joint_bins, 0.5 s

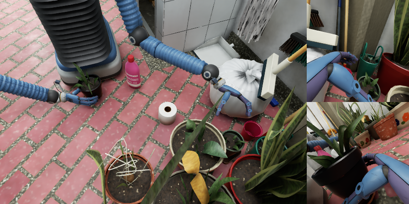R joints 69 39 -121 88 53 46 63, 386 -31 69, -36 91 -21, 92 39 9, 116, tips 15 -34 135, 23 118 138, 6 118 138, -10 118 134. L joints 45 7 34 77 21 -28 39, 894 639 249, 82 -25 -52, -35 -93 -10, 116, tips 15 31 137, 23 -114 140, 6 -115 140, -10 -116 135. Torso joints 24. Camera 1246 126 1080, -54 17 -83, 30 95 0

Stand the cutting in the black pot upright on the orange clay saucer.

139 139 122 128 118 136 144 255 128 128 128 128 128 128 128 128 128 128 128 128 128 128 128 128 128 128 128 255 128 128 128 128 128 128 128 128 128 128 128 128 128
